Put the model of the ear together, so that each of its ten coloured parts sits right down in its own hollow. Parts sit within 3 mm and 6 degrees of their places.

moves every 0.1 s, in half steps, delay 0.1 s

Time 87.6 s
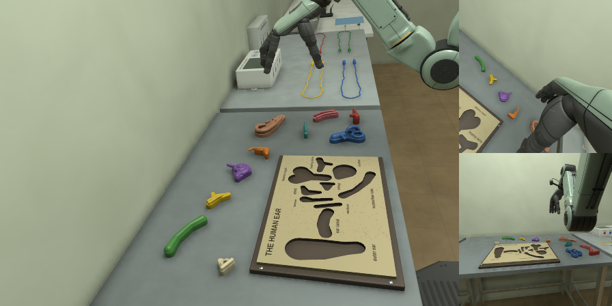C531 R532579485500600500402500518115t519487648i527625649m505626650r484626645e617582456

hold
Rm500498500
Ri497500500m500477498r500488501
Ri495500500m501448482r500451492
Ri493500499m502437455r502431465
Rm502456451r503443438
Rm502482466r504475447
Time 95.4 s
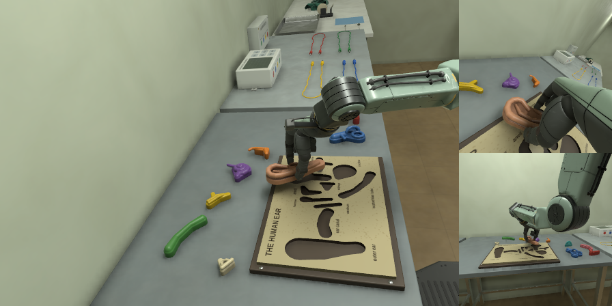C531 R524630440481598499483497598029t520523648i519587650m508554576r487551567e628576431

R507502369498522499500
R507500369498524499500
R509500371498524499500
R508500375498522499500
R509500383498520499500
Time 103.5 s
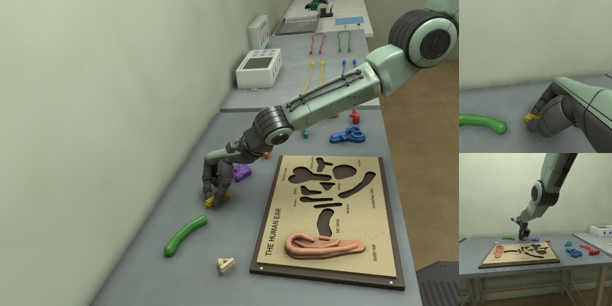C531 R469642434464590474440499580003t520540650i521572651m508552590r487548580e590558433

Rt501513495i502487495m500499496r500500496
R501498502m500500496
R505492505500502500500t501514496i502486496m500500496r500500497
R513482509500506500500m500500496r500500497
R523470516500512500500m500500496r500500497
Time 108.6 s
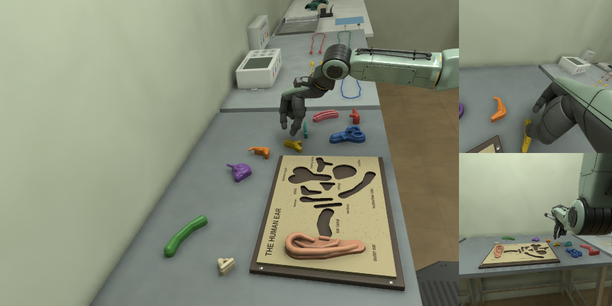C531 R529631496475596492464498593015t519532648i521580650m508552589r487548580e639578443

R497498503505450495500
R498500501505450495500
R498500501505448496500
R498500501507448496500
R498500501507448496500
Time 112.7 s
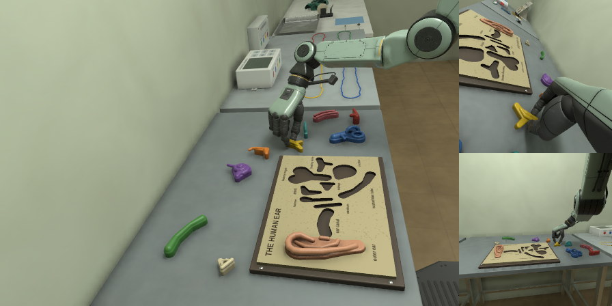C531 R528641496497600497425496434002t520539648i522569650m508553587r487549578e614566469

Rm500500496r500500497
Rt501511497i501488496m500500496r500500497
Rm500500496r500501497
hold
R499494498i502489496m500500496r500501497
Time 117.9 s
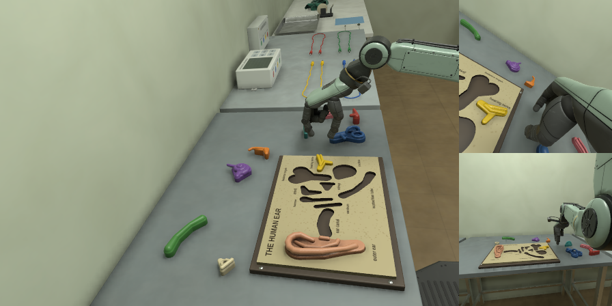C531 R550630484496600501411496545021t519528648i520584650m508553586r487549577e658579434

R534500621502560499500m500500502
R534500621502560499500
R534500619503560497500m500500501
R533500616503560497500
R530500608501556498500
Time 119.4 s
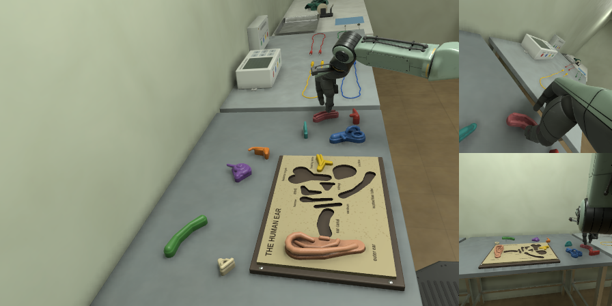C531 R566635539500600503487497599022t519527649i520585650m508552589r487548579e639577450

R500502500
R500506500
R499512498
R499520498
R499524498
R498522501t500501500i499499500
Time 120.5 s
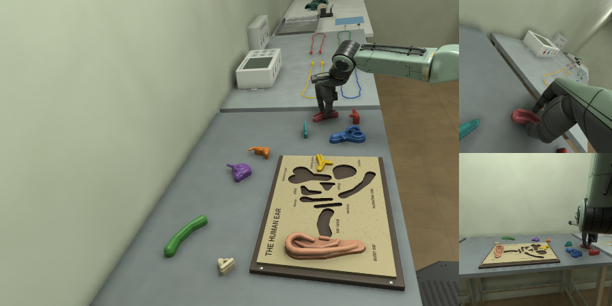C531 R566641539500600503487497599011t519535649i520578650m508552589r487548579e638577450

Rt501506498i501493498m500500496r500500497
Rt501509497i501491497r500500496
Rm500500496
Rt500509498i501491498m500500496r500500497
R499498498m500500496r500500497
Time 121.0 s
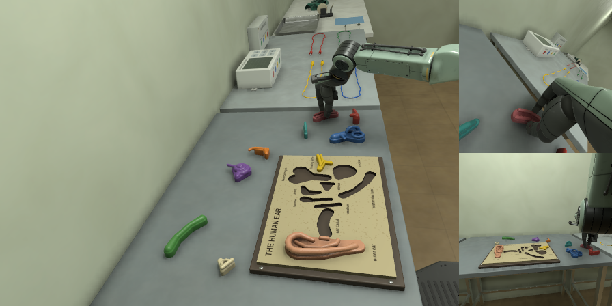C531 R566641539500600503487497599008t520536648i521575650m508553585r487549575e638577450

R498492494m500500496r500500497
R496484480500496500500t501509498m500500496r500501497
R492474463500490500500
R483468434500486500500m500500497r500501497
R478466408500480500500
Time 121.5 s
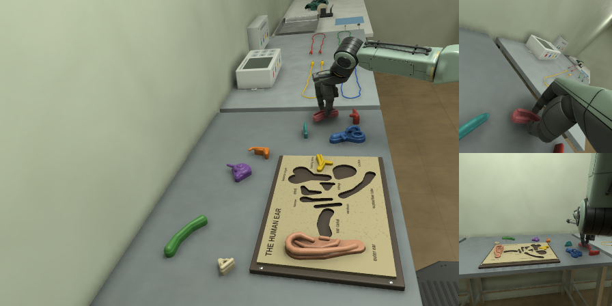C531 R565637532499600503482497598008t519536648i521576650m508553579r487550571e640578447

R474466393500476500500m500501498r500501498
R472468385500476500500
R472472385498476501500m500501499r500502499
R472476385498474501500
R471484383498474501500
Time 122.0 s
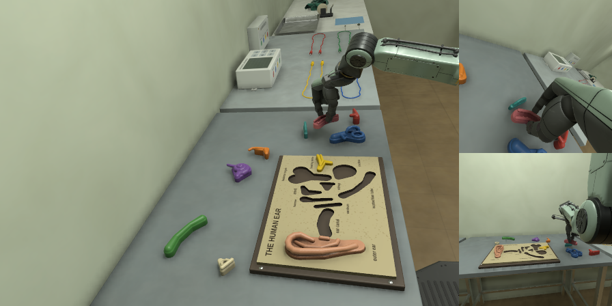C531 R557628502499600504461495592009t519536648i521576650m508554576r487552568e651579438

R471490383498476501500
R471496383498476501500
R472500385498474499500
R472500385496474501500
R471500383496474501500
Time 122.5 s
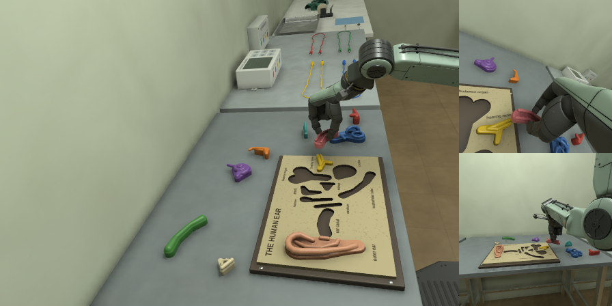C531 R551626473498600505442495582009t519536648i521576650m508554576r487552568e658579437

R471502383498474501500
R469502384498474501500
R469500384498474501500
R471500383498474499500
R471502383498476499500
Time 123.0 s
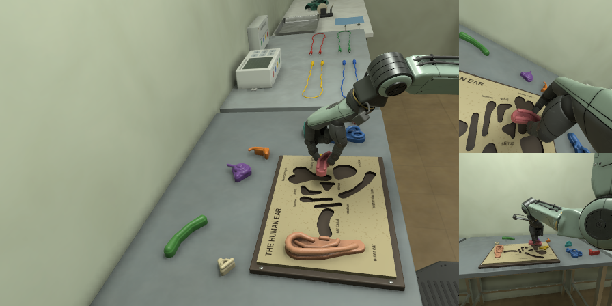C531 R542626438496600504423495563009t519536648i521576650m508554576r487552568e655579438

R469504384496476501500
R472512387496474501500
R475518395498476501500
R478522413498482501500
R482524436498486501500
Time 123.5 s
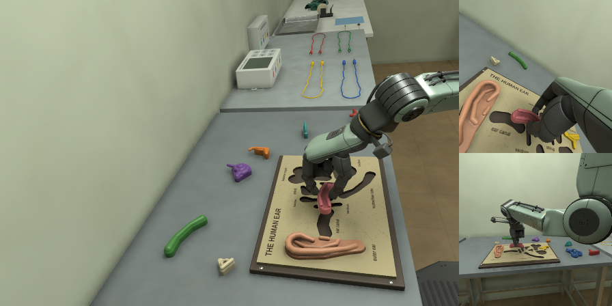C531 R536629410496600503412495546009t519536648i521576650m508554576r487552568e645579434

R489522462498490501500
R495514481
R498508494
R500504500
hold
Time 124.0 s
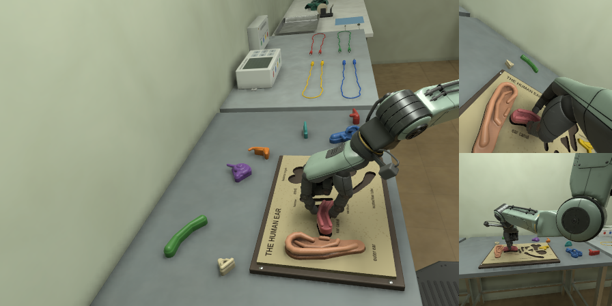C531 R533634401495600502408495540009t519536648i521576650m508554576r487552568e641578431

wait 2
R500500500
R500502500500502500500
R500506500501502502500
R502510499
R502510499
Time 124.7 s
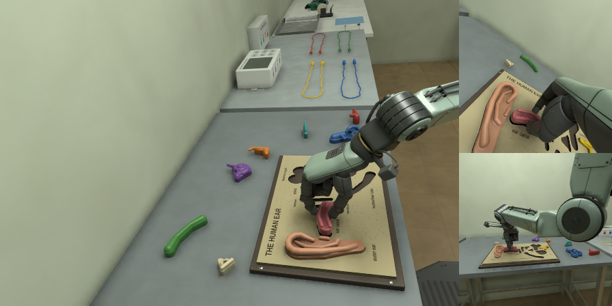C531 R533634401495600502409495541009t519536648i521576650m508554576r487552568e641578431

R500510500
R500508500
R500506500t502509498
R500506500
hold
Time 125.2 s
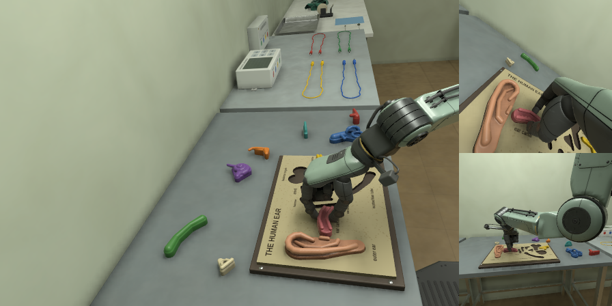C531 R533637401495600502409494541009t519537648i521576650m508554576r487552568e641578432

hold
R500506500t502506499i501493498
Rt500502500i500498500
Rt500499500i500501500
R502500499
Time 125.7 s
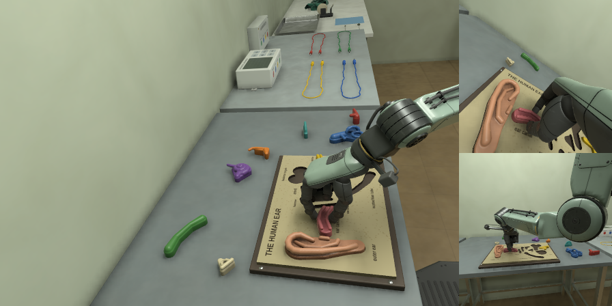C531 R533637401494600502409494541009t519536648i521576650m508554576r487552568e641578431

R500494500t500499500
R498484499502498499500t500501500
R483468492504490499500t500499500i500501500
R464454483507480496500t500495500i499505500m500500502r500499502
R439454474513466494500t500490500i499509500m500501505r500498506
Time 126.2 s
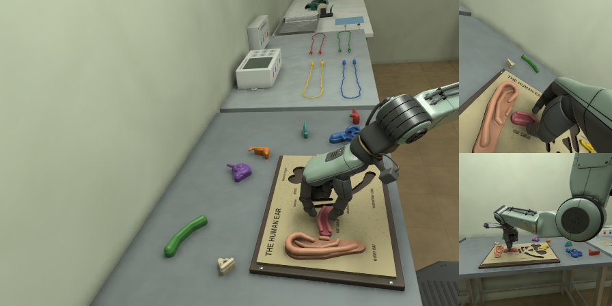C531 R532635400495600503408494539011t519536648i521577650m508554576r487552568e640578431

R417462463519454495500t500488500i499510500m500500507r500497508
R405478456524446495500i499508500m499500507r500498508
R400490453524440497500i500504500m499499506r500499505
R402496453523438502500m500498505r500500503
R404500454523440506500m500499504
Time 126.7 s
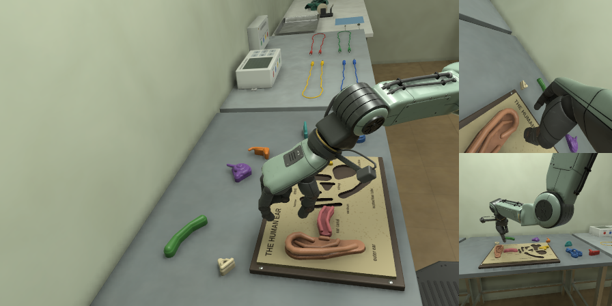C531 R509626390495598520400496492030t519523648i519590650m508554585r487549578e620573422

R409510459521444509500r500500501
R417518463517448510500
R431528470513456509500m500500501
R447534475510466507500
R467534484506478507500
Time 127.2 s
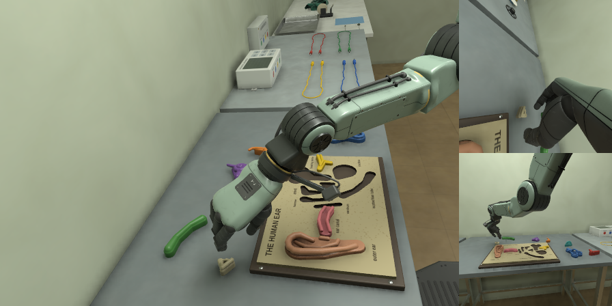C531 R484629380476592532417498444030t519522648i520590650m508552589r487549579e599561415

R483528492501488504500
R495520497499494502500
R499510498
hold
R502502499
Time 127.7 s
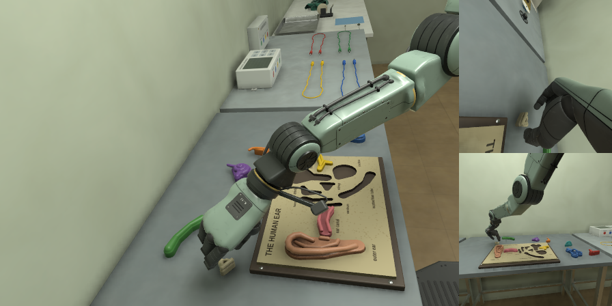C531 R479635378469590532424497435030t519522648i520590650m508552589r487549579e592556413

hold
hold
R500502500
R500504500
R502512501
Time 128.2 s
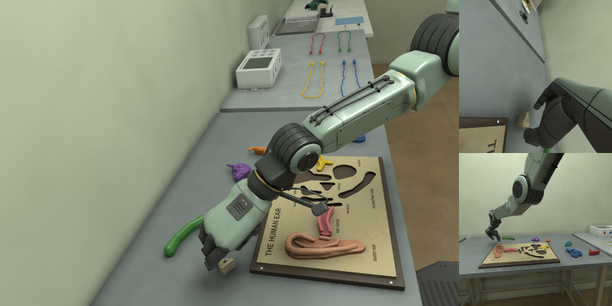C531 R479636378469590531424497435030t519522648i520590650m508552589r487549579e592556413

R502522501
R502524499
R500520500t501501501i500497500
R500514500t500505501i500494500
R500506500t500508500i500491500
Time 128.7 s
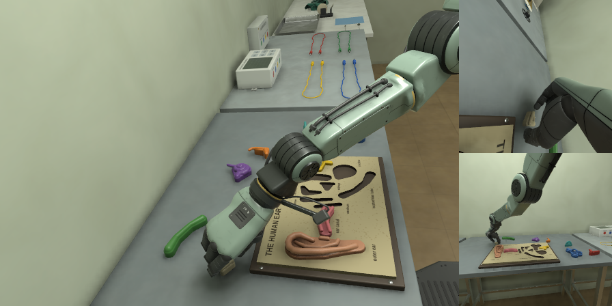C531 R479641378469590531424497435030t519522649i520590650m508552589r487549579e590554412

Rt500510500i501490500
Rt500506500
Rt500500499i500498499
Rt500504498i500494498m500500499r500500499
Rt501508498i501491498m500500496r500500496
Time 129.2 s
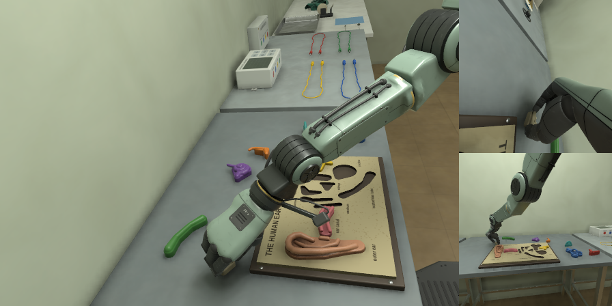C531 R479641378469590531424497435018t519529649i520581651m508552589r487549579e590554412

Ri501493499
Rm500500496r500500496
R501492502500498500500m500500496r500500497
R502484506500492500500i501493498m500500496r500500497
R503480510500482500500m500500496r500501497
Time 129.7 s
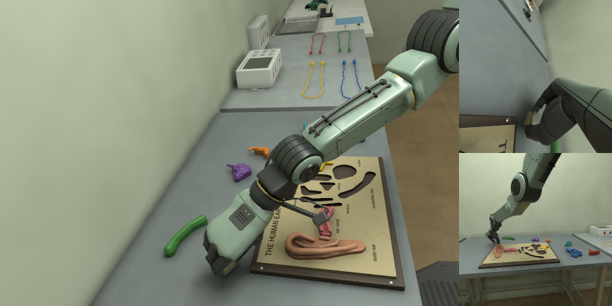C531 R479641378469590531425497434017t519530648i520580650m508553584r487549574e590554413

R506478513500476500500
R507484517500470500500m500500496r500501497
R507492517498468499500
R505500517498468499500m500501497r500501497
R502508516498468501500
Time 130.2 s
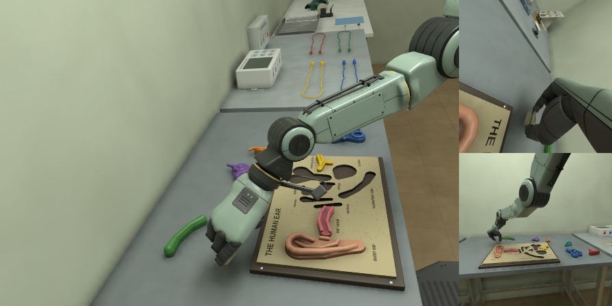C531 R481636381463590523442497418017t519529649i521580650m508553578r487550570e594559420

R504516515500470500500
R503518512500480500500
R502518506500490500500
R501514502499496498500
R500508500
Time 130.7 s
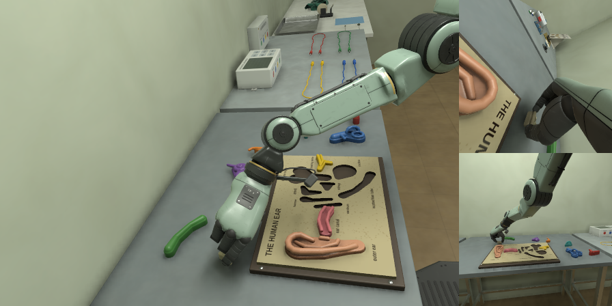C531 R481640384458590513462496408018t519529649i521580650m508554576r487551568e591557424

R500502500
hold
hold
R500500500t501505499i501496499r500501500
R500502500t500501500i500499500r500501500
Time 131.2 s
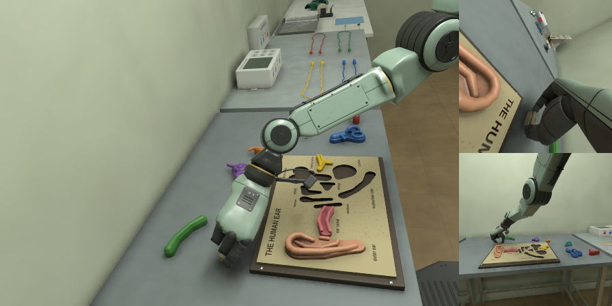C531 R481641384459590513462496408018t519529649i521580650m508554576r487551568e590557424

Rt500499500i500501500r500499500
R500498500r500499500
R500488500t500499500i500501500
R500480500500502500500t500501500i500499500
R498470501499510496500t500497500i499502500
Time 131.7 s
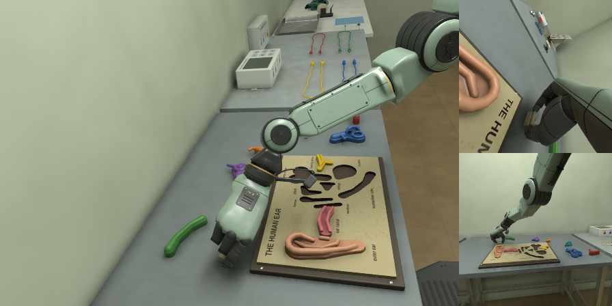C531 R481641384459590513462496408021t519528649i521582650m508554576r487551568e590557424

R498466501495520491500t500494500i499506500m500499503r500499503
R496474499492532486500i499507500m500500507r500499506
R492488502489542482500t500498500m500498509r500498507
R490494503487548483500m500500507r500499507
R490498503484550482500m500500506r500499506
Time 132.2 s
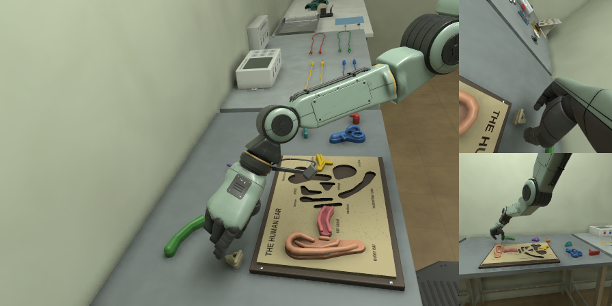C531 R481634384472595516441496419029t519523649i519589650m508552583r487549573e591558422

R493498504482550482500m500500503r500500504
R493496504479552485500m500500502
R493500506477554486500
R493500506476556488500
R493500506475556492500m500500501
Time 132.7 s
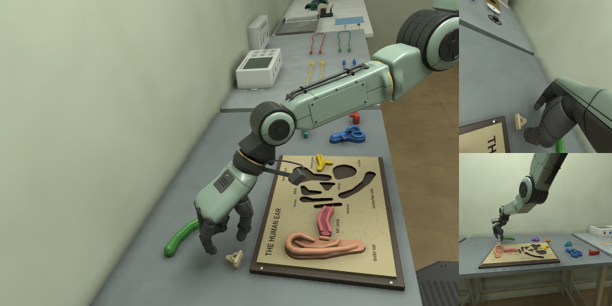C531 R480634385494600506409497458028t519523649i519589650m508552589r487548579e588555420

R496500507474556495500
R498500509472556497500
R498500507473554501500
R500500506476550503500
R499500504480542504500
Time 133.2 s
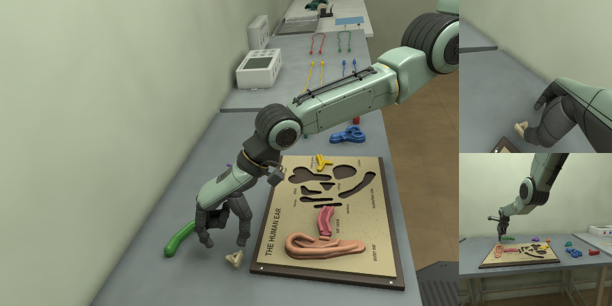C531 R478634386495598482401497511028t519523649i519589650m508552589r487548579e592557420

R501502502485532504500
R498502501490520503500
R500504500
R500506500500502500500
R500508500
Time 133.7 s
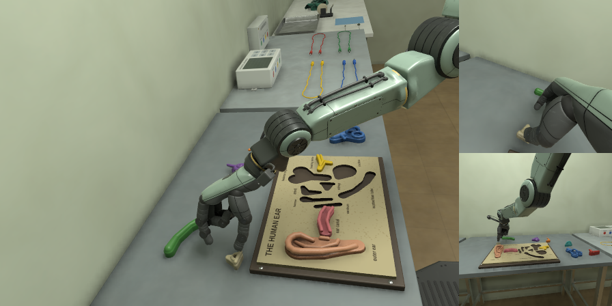C531 R478634386487595472407498537028t519523649i519589650m508552589r487548579e594559419

hold
hold
hold
R501496504502498499500t500498500i500501500
R500488508504496499500
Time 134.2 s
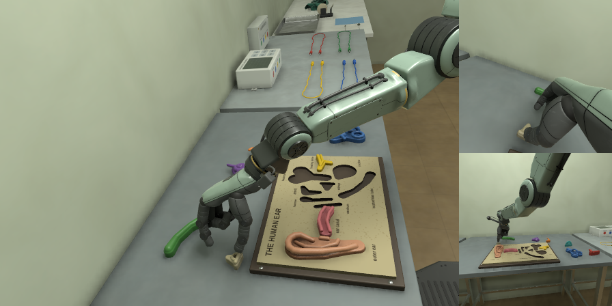C531 R478635386487595472407498537028t519523649i519589650m508552589r487548579e594559419

R500472516511488495500t500499500i500501500
R503458526519478493500
R505448532524472491500
R508446535528470490500
R505446532525472493500
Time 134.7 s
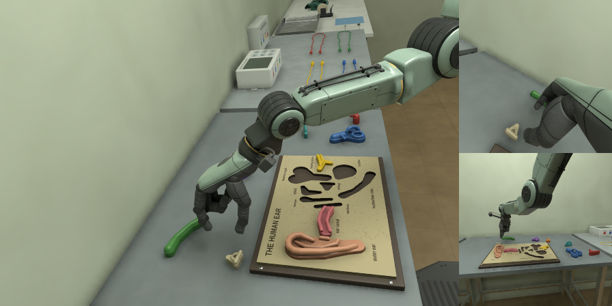C531 R479628391494598482403498525030t519522649i519590650m508552590r487548579e594560421

R505452524520478496500
R502464514514488498500
R502476506506494498500
R501488502
R498496501
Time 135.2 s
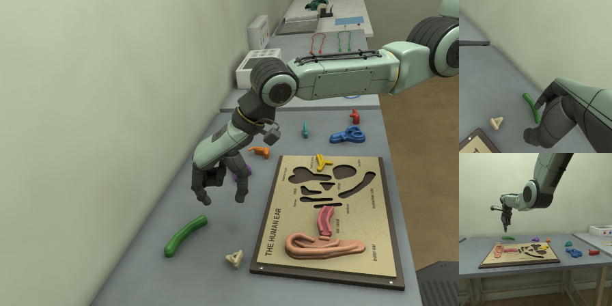C531 R480616398499600500400499505030t519522649i519590650m508552590r487548579e594560423

R500498500
hold
hold
hold
R499502498502496499500
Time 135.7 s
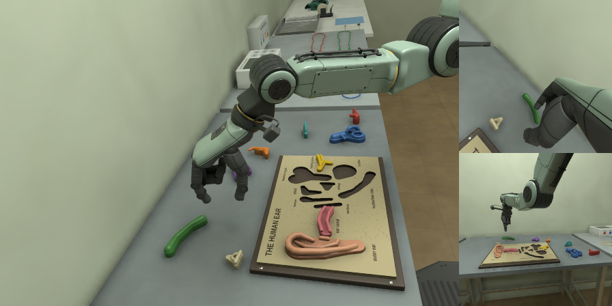C531 R480614398500600500400500505030t519522649i519590650m508552590r487548579e594560423

R501502496504492499500
R503506489506480500500
R505512482509466502500
R508522477511454503500
R509528473512446505500
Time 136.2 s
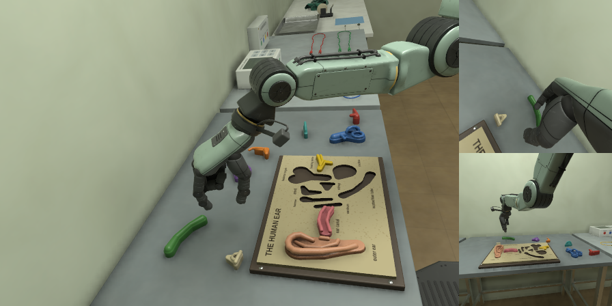C531 R481617396499600506401500484030t519522649i519590650m508552590r487548579e594560423

R508534471512442507500
R509536473513442509500
R511538472511444509500
R511536474509444510500
R510534476507446510500
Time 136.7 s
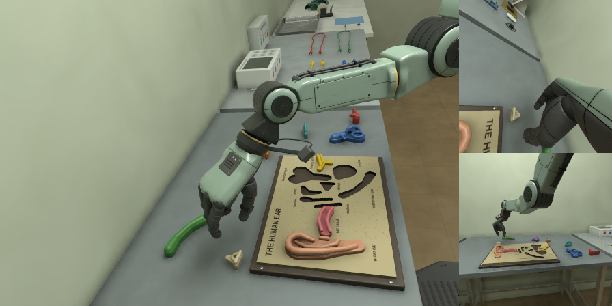C531 R483626388486598514424498435030t519522649i519590650m508552590r487548579e594560423

R510532476507448510500
R509528481505456509500
R506522486502466508500
R504518491502478506500
R503512495501488502500
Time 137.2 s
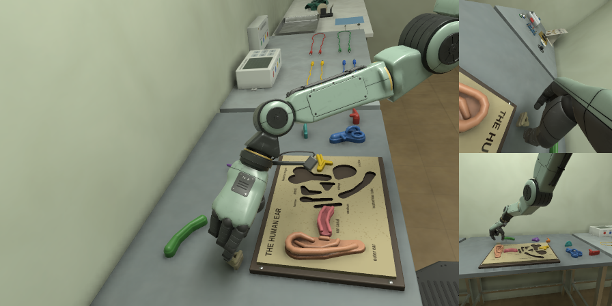C531 R485634382472595511457498410030t519522649i519590650m508552590r487548579e591558424

R502506499
R500502500
hold
hold
R500502500
R500504500
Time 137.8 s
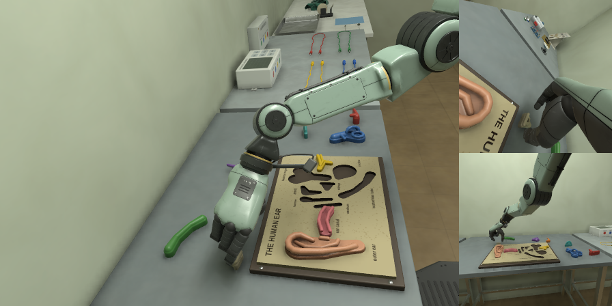C531 R485635382471595510460498409030t519522649i519590650m508552590r487548579e590557424

R501512502
R501520502
R500524500
R500520500t500502500i500498500
R502514499t500506500i500494500
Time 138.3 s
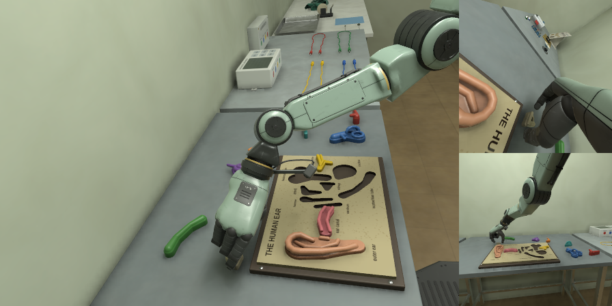C531 R485639382471595510460497409030t519522649i519590650m508552590r487548579e588555423

R500506500499500502500t500509500i500491500
Rt500510500i501490500
Rt500504500i501494500
Rt500500499i500498500
Rt501504499i501494499m500500498r500500499
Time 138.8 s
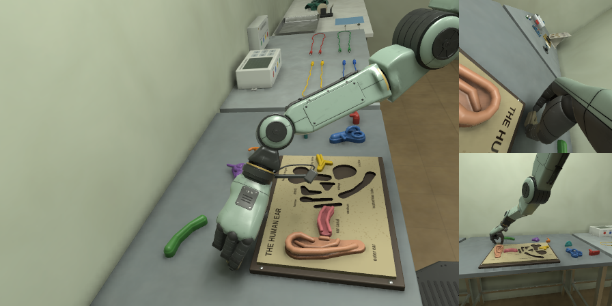C531 R485641382470595510460497409018t519530649i520582651m508552590r487548579e588555423

Rt501507499i501492498m500499496r500500496
Rt501507499
Rt501509498i501492498m500500496r500500496
R501498502m500500496r500500497
R501492504m500500496r500500497
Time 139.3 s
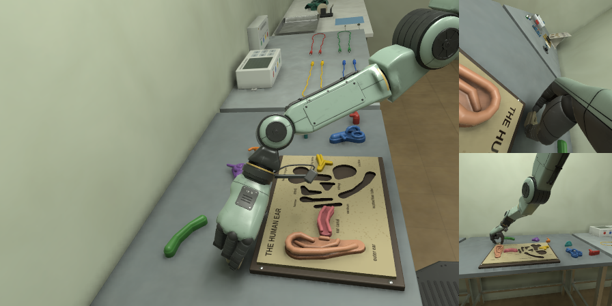C531 R485641382470595510460497409017t519530649i520580650m508551586r487548576e588555423

R505482519500498500500m500500496r500501497
R511476538500494500500
R519474567500492500500m500500496r500501497
R526476592500490500500
R530482608500488500500m500501498r500501497
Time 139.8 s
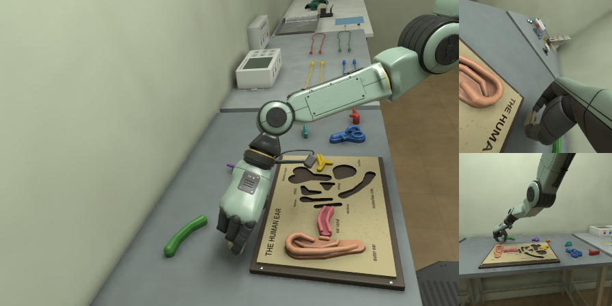C531 R487637388470595509463497407017t520530648i520581650m508552580r487549571e594560428

R530490614499488498500
R531498616501486498500m500502499r500502499
R531502616502486499500
R531508616500488500500
R531512616499488498500
